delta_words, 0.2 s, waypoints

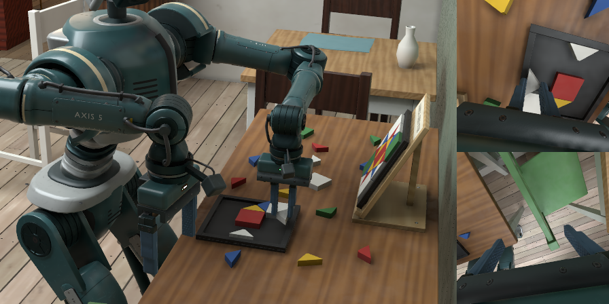R -75 598 967, 0 100 0, -42 0 -91, 110. L 134 767 1397, 0 100 -1, -97 0 25, 24. Base. Camera 818, 1 41 91, 100 -2 0

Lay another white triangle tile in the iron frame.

L down 1 tipaway 0 close 4 B500500500
